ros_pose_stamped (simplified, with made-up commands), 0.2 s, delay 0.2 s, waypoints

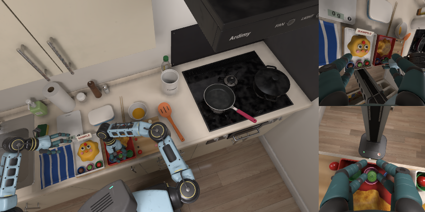R 363 48 942, -50 -9 -86, -17 99 0, 18, tips 18 -17 132, 19 17 131, -19 18 131, -19 -18 131. L 482 297 1110, 9 -52 -85, 15 -84 53, 86, tips 19 51 131, 19 -51 131, -19 -51 131, -19 51 131. Base. Camera 60 -159 2061, 44 -9 -89, -30 -95 -5
right_pose: {position: {x: 0.3629, y: 0.0478, z: 0.9420}, orientation: {x: 0.083, y: -0.962, z: 0.023, w: 0.260}}
right_gripper: {position: 0.0184}
right_thumb: {thumb_x: 0.0182, thumb_y: -0.0174, thumb_z: 0.1315}
right_index: {index_x: 0.0186, index_y: 0.0171, index_z: 0.1313}
right_middle: {middle_x: -0.0186, middle_y: 0.0180, middle_z: 0.1313}
right_ring: {ring_x: -0.0186, ring_y: -0.0178, ring_z: 0.1314}
left_pose: {position: {x: 0.4823, y: 0.2969, z: 1.1103}, orientation: {x: 0.958, y: 0.086, z: 0.021, w: 0.274}}
left_gripper: {position: 0.0862}
left_thumb: {thumb_x: 0.0190, thumb_y: 0.0514, thumb_z: 0.1306}
left_index: {index_x: 0.0186, index_y: -0.0510, index_z: 0.1309}
left_middle: {middle_x: -0.0186, middle_y: -0.0512, middle_z: 0.1310}
left_ring: {ring_x: -0.0186, ring_y: 0.0515, ring_z: 0.1312}
base: {forward: 0.0000, left: 0.0000, turn_left: 0.000}

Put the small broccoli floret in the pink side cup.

right_pose: {position: {x: 0.3629, y: 0.0476, z: 0.9410}, orientation: {x: 0.082, y: -0.962, z: 0.022, w: 0.259}}
right_gripper: {position: 0.0182}
right_thumb: {thumb_x: 0.0182, thumb_y: -0.0183, thumb_z: 0.1316}
right_index: {index_x: 0.0186, index_y: 0.0170, index_z: 0.1314}
right_middle: {middle_x: -0.0186, middle_y: 0.0085, middle_z: 0.1283}
right_ring: {ring_x: -0.0186, ring_y: -0.0078, ring_z: 0.1275}
left_pose: {position: {x: 0.4815, y: 0.2982, z: 1.1103}, orientation: {x: 0.958, y: 0.086, z: 0.022, w: 0.274}}
left_gripper: {position: 0.0865}
left_thumb: {thumb_x: 0.0189, thumb_y: 0.0516, thumb_z: 0.1306}
left_index: {index_x: 0.0186, index_y: -0.0516, index_z: 0.1307}
left_middle: {middle_x: -0.0186, middle_y: -0.0513, middle_z: 0.1308}
left_ring: {ring_x: -0.0186, ring_y: 0.0512, ring_z: 0.1310}
base: {forward: 0.0000, left: 0.0004, turn_left: 0.000}
